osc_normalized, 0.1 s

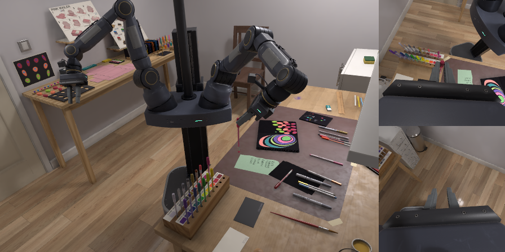R 313 -480 347, 61 2 -80, 3 -100 0, 24. L 546 240 337, -24 -64 -73, -93 37 -2, 10. Base. Camera 1366 161 820, -85 -11 -51, -7 99 -10

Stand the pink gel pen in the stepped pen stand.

[0.001, -0.002, -0.001, 0.000, 0.000, 0.000, 0.56, 0.033, -0.095, -0.097, -0.094, 0.037, 0.007, 1.00, 0.000, 0.000, 0.000]
